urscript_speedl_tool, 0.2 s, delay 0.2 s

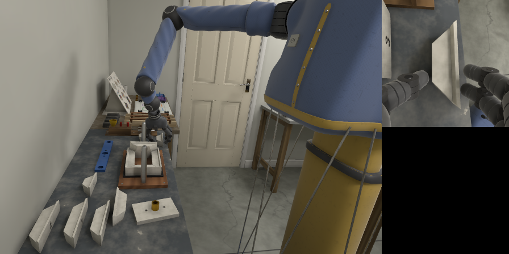R -124 515 1240, 12 88 46, 98 -17 5, 47, tips 0 -35 177, 15 34 178, -15 34 178. Camera 551, 3 33 94, 100 -9 0

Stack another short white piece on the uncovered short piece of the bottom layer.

speedl(in_tool([0.000, 0.000, 0.000, 0.00, 0.00, 0.00]), a=5)
rq_move(189)
set_thumb([0.000, 0.030, 0.000])
set_index([0.000, -0.024, 0.000])
set_middle([0.000, -0.030, 0.000])
